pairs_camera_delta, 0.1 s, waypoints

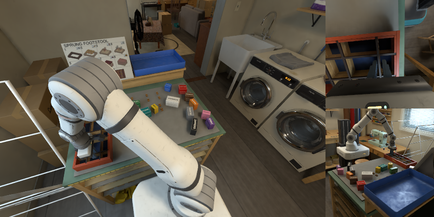R -363 242 679, 0 68 73, 27 71 -65, 14. Base. Camera 715, 0 -68 -73

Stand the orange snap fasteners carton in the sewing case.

position x=+0 y=-11 z=-11 rotation rx=-0.1 ry=+0.0 rz=+0.0 | base forward=+0 left=+0 turn_left=+0.0
